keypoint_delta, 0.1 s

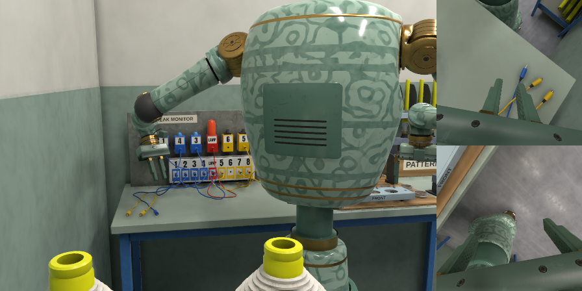R 634 337 1250, 0 100 0, 89 0 -45, 110. L -217 350 1414, 28 88 -39, -83 1 -56, 24. Base. Camera 470, 0 17 99, 100 1 0

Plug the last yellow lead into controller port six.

R500500500 L502521483451500497464501467 B500500500
